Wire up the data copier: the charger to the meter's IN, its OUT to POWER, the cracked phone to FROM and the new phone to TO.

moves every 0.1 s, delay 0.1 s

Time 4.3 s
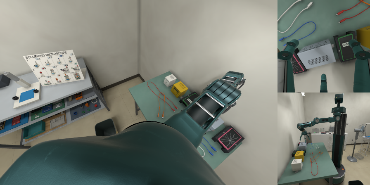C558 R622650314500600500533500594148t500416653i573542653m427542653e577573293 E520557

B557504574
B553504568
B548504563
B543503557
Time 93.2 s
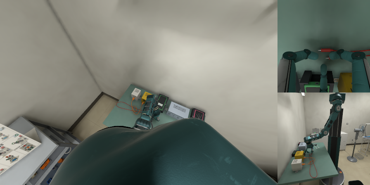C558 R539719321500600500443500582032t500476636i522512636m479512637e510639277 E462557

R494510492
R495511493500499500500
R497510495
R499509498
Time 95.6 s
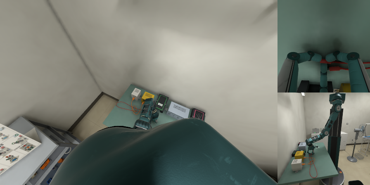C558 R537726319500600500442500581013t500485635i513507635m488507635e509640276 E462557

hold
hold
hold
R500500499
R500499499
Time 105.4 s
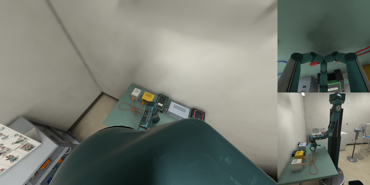C558 R541716311505599514459489591004t500490636i509505635m491505636e506646258 E462557

R533495496498471494500m503498498
R532497496499471494500t500503499i498499499
R532498495499471494500t500503498i497498498m504498497
R533498496498471494500
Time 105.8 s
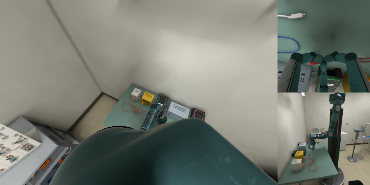C558 R555714310506599515425495566003t500491636i509505635m491505636e506647255 E462557

R533499496498472495500t500503498i496498498m505497497
R532502496499471495500
R531505496499472495500
R529507496499474495500
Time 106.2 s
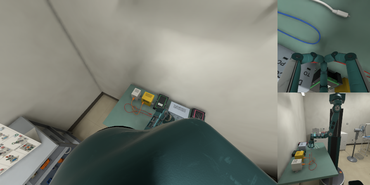C558 R568714308507599515404502529002t500492636i509505636m491505636e508647253 E462557

R525507497499478495500t500503498m506497496
R517506497500484496500i496498497
R511504498500490497500i497498498m505497497
R505502499t500502499i499499499m503498498
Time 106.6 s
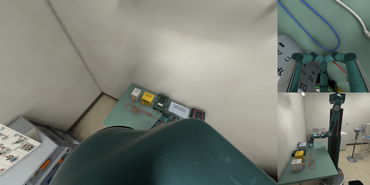C558 R578717307508598516400508501002t500492636i508505635m491505636e510647252 E462557

Rt500501499
hold
hold
hold
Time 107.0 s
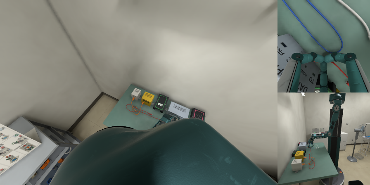C558 R579717307509598516400509499002t500491636i508505635m491505636e510647252 E462557

hold
hold
hold
hold
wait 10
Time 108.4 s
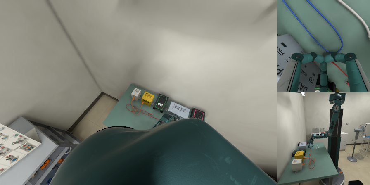C558 R579717307509598516400509499002t500492636i508505635m491505636e510647252 E462557

hold
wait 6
R497500499500501501500
R494501498499502501500
R488502496498505502500
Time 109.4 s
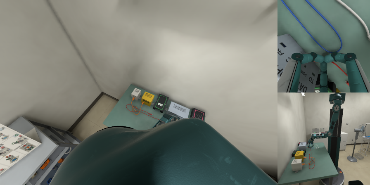C558 R577717307508598516400508500002t500492636i508505635m491505636e510647252 E462557

R482503494497509503500
R477504493496511504500
R475504492495512504500
R474504491495513504500
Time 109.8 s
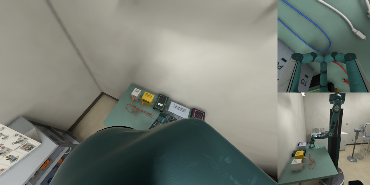C558 R569719304505599509401504515002t500492636i508505635m491505636e507647251 E462557

R474504491495513504500
R476505492495512504500
R479505493495511504500
R484507495497508503500
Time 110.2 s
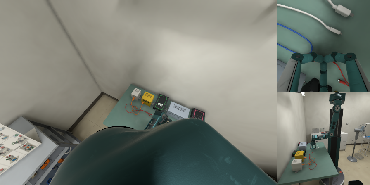C558 R558721300501600502405501532002t500492636i508505635m491505636e505647251 E462557

R490508497498505502500
R495508498
R498507499
R499506499
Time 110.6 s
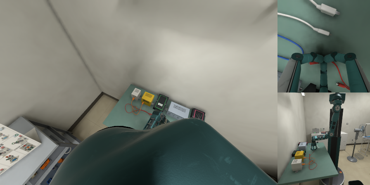C558 R556724299500600500407500536002t500492636i508505635m491505636e505647252 E462557

R500503500
R500501501500501500500
R500501500
R500500500500500500500
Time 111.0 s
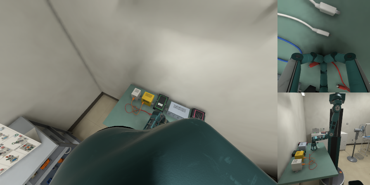C558 R555725299500600500407500537002t500491636i508505635m491505636e506647252 E462557

hold
R500500500
hold
hold
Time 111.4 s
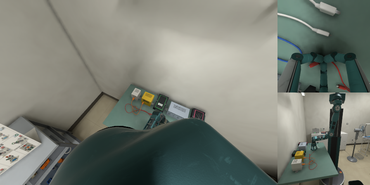C558 R555725299500600500407500537002t500491636i508505635m491505636e506647252 E462557

hold
Rm502499498
Rt500498500i502501501m500500499
Rt500495501i504503502m497502500
Rt500494501i505503502m496503501
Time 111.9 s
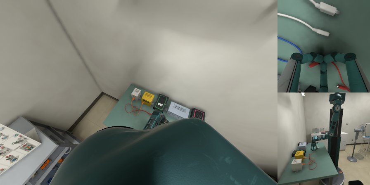C558 R556725299500600500407500537005t500489636i509505636m491505636e506647252 E462557

Ri504502501
Rm498501500
hold
hold
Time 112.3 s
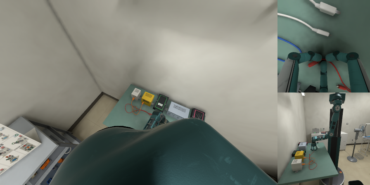C558 R555725299500600500407500537013t500485637i513507637m487507636e506647252 E462557

hold
R500499500
hold
R500498500
hold
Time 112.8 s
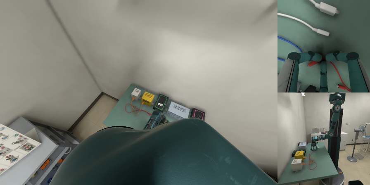C558 R556724299500600500407500537013t500485637i513508637m487507636e505647252 E462557

R500498500
hold
hold
hold
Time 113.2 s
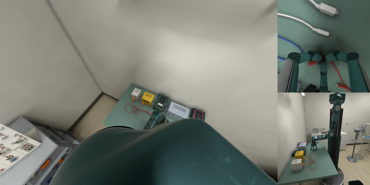C558 R556724299500600500407500537013t500485637i513508637m487507636e505647252 E462557

hold
R501500500
R502500501
R503501502500499500500
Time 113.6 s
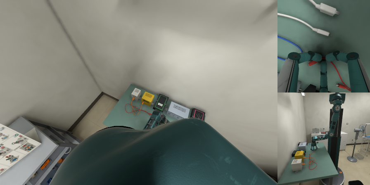C558 R556724299500600500407500537013t500485637i513508637m487507636e506647252 E462557

R504502502
R504504502
R503504502
R501504501500499499500
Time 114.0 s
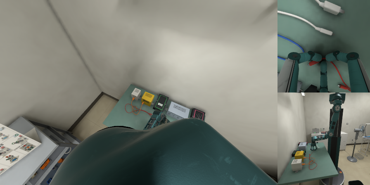C558 R557725300499600500407499536013t500485637i513508637m487507636e507647254 E462557

hold
R500502500500500500500t500499500
hold
Rt500505500i496498500m504498500
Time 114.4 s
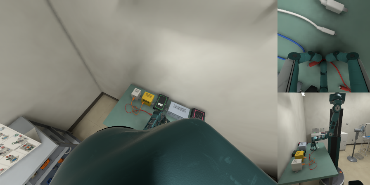C558 R558726300500600500406500535013t500485636i513507636m487507636e507647254 E462557

Rt500504501
Rt500504501
Rt500499501i496498501m499500501
hold
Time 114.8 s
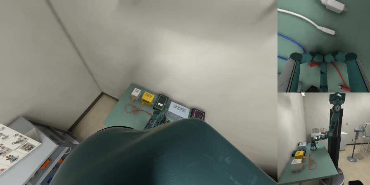C558 R558725300500600500407500536005t500489636i509505636m490506636e507647254 E462557

Ri496498500
Rt500499500i496498500
Ri496498500
Ri496498500
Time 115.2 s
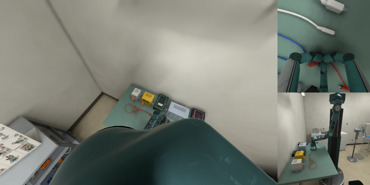C558 R558725300500600500407500536003t500488636i506503636m490506636e507647254 E462557

Ri496498500
Ri498499500
Rt500502499i498499498m503498498
Rt500504498i495497496m506497497
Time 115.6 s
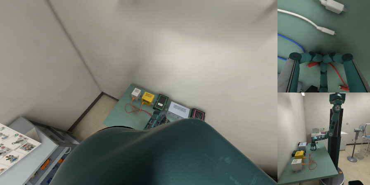C558 R558725300500600500407500536003t500488636i505503637m489506636e507647254 E462557

hold
R500502500t500503498m505497497
hold
R501502500
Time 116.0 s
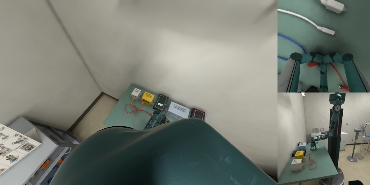C558 R558725300500600500407500535002t500490635i505503636m490506636e507647254 E462557

R501502501m506497497
hold
R501502501
hold
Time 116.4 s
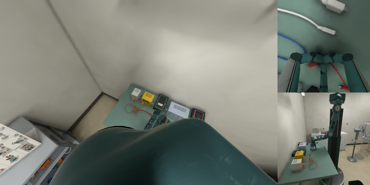C558 R558725301500600500407500535001t500490635i505503636m490506636e507647255 E462557

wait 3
R500501500i496497497m505497497
R500500500t500499500i501500498m502499498
R500499500t500496501i506504500m498501500
R500498500t500495501i508505500m497502500
R500497500i508505501
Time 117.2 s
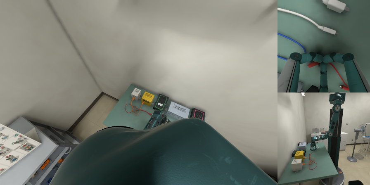C558 R558725300500600500407500536006t500488636i508504635m489506636e507647254 E462557

R500497500i504503501
R500497499
hold
hold
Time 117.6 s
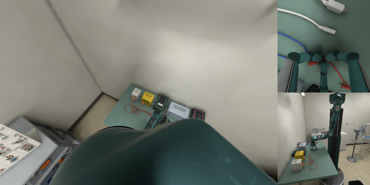C558 R558724300500600500407500536014t500485636i513508636m487508636e507647254 E462557

hold
hold
R500500501499501501500
R501500502497503503500
R502501503496505506500
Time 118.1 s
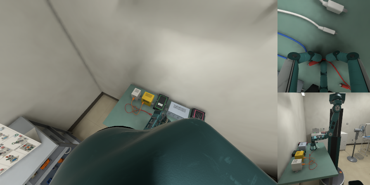C558 R558724300498600498407499537014t500485636i513508636m487508636e508646256 E462557

R504502504495506508500
R503503503495505507500
R503503503496504505500
R501503501498502503500
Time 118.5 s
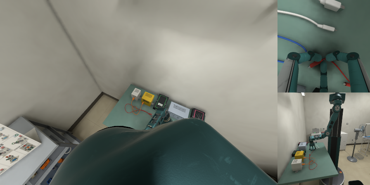C558 R559725301488599492411493544013t500485636i513508636m487508636e514643263 E462557

R500502500499501501500m500500501
Rt500499501
hold
hold
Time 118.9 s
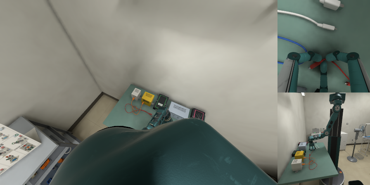C558 R560725302487599491411493545013t500485636i513508636m487507635e516643265 E462557

Rt500504501i496498500m503498501
Rt500501500i497498499m502499500
Rt500503498i495497496m504498497
R499502500t500503498i495497496m505497497
R500501500m504498498
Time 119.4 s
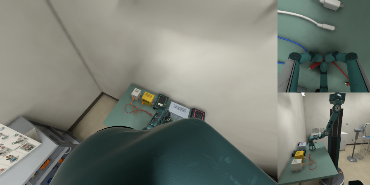C558 R559725302487599491411493545006t500488635i509505634m490506634e515643265 E462557

Ri497498499
hold
hold
R501501501t500502500
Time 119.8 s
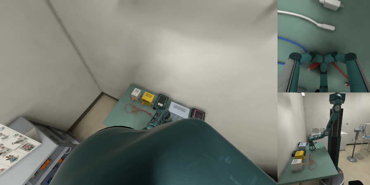C558 R559726302487599491411493545004t500489634i509505635m491505634e516643265 E462557

Rm503498499
Ri497498498
hold
Rt500503499
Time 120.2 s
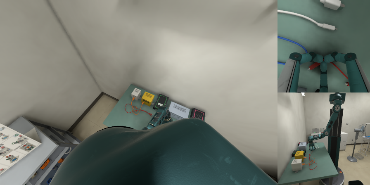C558 R560725302487599491411493545004t500489635i509505635m491505635e516643265 E462557

hold
R500501500i496498498
hold
hold
R500500500
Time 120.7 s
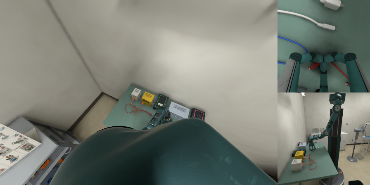C558 R560725302487599491411493545003t500489635i508505635m491505635e516643265 E462557

R500499500
R500496500m504498498
R499492500
R499489500
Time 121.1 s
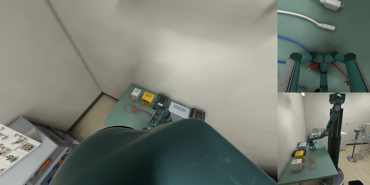C558 R560724302487599491411493545003t500489635i508505636m491505635e515643264 E462557

R499489500
R500491500
R500494500m503498498
Rt500502499i497498498
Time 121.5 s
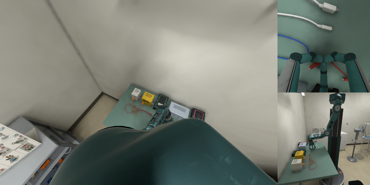C558 R560720302487599491411493545003t500489635i508505636m491505635e514644263 E462557

hold
hold
Rm503499499
Ri498499498
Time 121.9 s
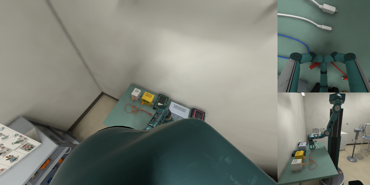C558 R559720302487599491411493545003t500489636i508505636m491505635e514644263 E462557

Rm502499499
hold
Rt500502500i499499499
hold
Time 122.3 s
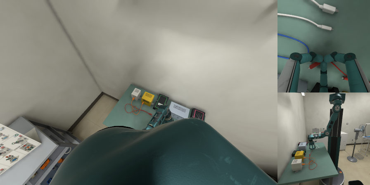C558 R559720302487599491411493545003t500489636i508505636m491505636e514644263 E462557

Rm501499499
R501499500t500502499i498499499m502499499
R503497501500498500500t500504497i496498497m505497497
R506493502501495500500i496498497
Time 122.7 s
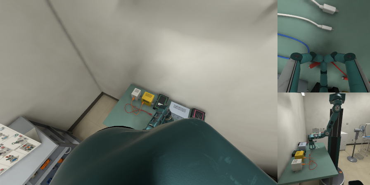C558 R560719302487599491411493544003t500490636i508504636m491505636e514644263 E462557

R512489504501489499500
R519487505502484499500i496498497
R526489507502480499500
R529493507503478499500
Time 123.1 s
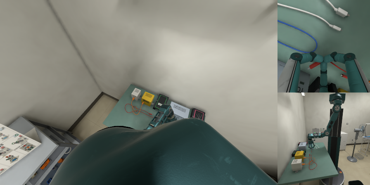C558 R568715304490599491403493524002t500490636i507504636m491505636e516643263 E462557

R528499507502479498500
R525505505502481497500
R518507504501486498500
R510506502501492498500
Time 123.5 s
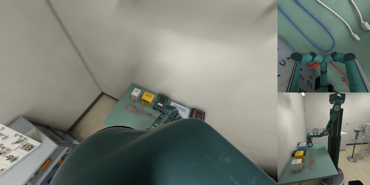C558 R578716307495599491400495497002t500490636i507504636m491505636e520642264 E462557

R504503501501497499500
hold
hold
hold
hold
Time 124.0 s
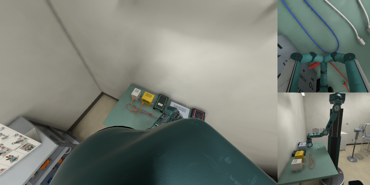C558 R579717307496600492400496495002t500490636i507504636m491505636e520642264 E462557

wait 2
R501500501
R502500503
R503500505500499500500
R503500506
R503500506
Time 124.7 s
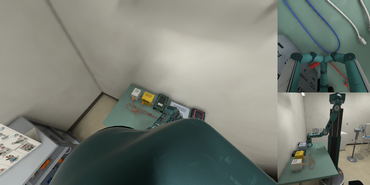C558 R580717308496600492400495494002t500490636i507504635m491505636e521641266 E462557

R503500505
R502499505
R502499504
hold
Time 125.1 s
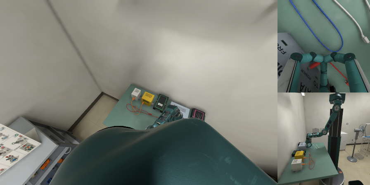C558 R581717310496600491400495494002t500490636i507504635m491505636e523640267 E462557

R501500502500500500500
hold
hold
R501499501
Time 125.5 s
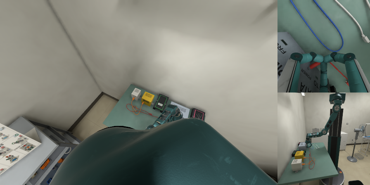C558 R581717311496600491400495494002t500490636i507504635m492505636e523640268 E462557

Rt500505497i495497496m506496496
R502499503t500509494i490494491m511493491
R503498504t500512492i485492487m516491487
R504497507t500512491m516491486
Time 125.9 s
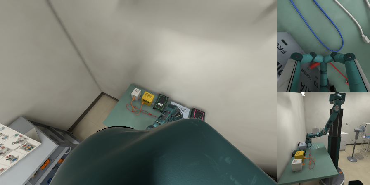C558 R581717311496599491400495494001t500491635i507504636m492505636e524640268 E462557

R505497509t500511493i486492488m515492488
R506497511t500509494i490494490m512493491
R507496512t500506496i493496493m509495494
R507495513t500504498i496498496m506497497
